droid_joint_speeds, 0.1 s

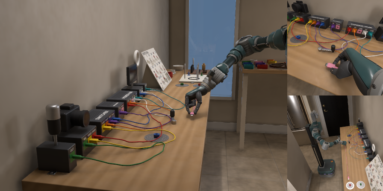R joints 76 54 -108 113 -151 30 -80, 506 -50 33, -4 51 -86, 100 9 0, 4, tips 16 33 124, 16 60 125, 7 44 63, -10 42 57, -22 41 51. Torso joints 741. Base. Camera 268 1391 454, 31 -92 -23, -95 -31 -2

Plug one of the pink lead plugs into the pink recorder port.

[0.00, 0.00, 0.00, 0.00, 0.00, 0.00, 0.00, 1.00, 0.000, 0.000, 0.000, -0.010, 0.001, 0.001, 0.000, 0.000, 0.000, -0.009, 0.008, -0.006, 0.000, 0.000, 0.000, 0.000, 0.000, 0.000, 0.00]
